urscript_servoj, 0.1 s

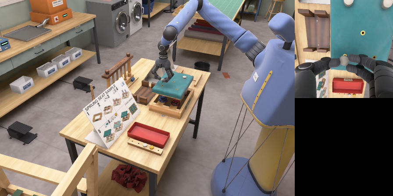R joints 127 38 -123 109 -74 24 7, 733 -241 1098, 0 0 -100, -86 51 0, 16, tips 0 -21 158, 15 20 160, -15 17 160. Torso joints 678. Base. Camera 960 1204 1992, -7 -81 -58, -100 8 0
servoj([2.2244, 0.6620, -2.1446, 1.8983, -1.2834, 0.4251, 0.1137])
rq_move(227)
set_thumb([0.000, -0.021, 0.158])
set_index([0.015, 0.020, 0.160])
set_middle([-0.015, 0.017, 0.160])
set_torso([0.678])
set_base([0.000, 0.000, 0.0000])

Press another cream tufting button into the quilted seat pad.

servoj([2.2246, 0.6607, -2.1439, 1.8976, -1.2840, 0.4261, 0.1141])
rq_move(252)
set_thumb([0.000, -0.017, 0.156])
set_index([0.015, 0.015, 0.157])
set_middle([-0.015, 0.014, 0.159])
set_base([0.000, 0.000, 0.0001])
